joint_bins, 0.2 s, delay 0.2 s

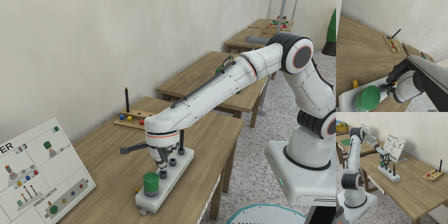R joints -25 36 82 -70 101 81, 631 112 114, -16 -12 -98, 22 -97 8, 12, tips 21 51 176, 35 81 177, 8 88 178, -14 60 80, -31 59 73. Torso joints 475. Base. Camera 585 794 697, 3 -88 -48, -100 -4 1

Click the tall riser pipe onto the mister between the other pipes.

128 127 127 127 130 126 52 128 128 128 128 125 129 128 125 128 128 127 130 128 129 128 128 128 128 128
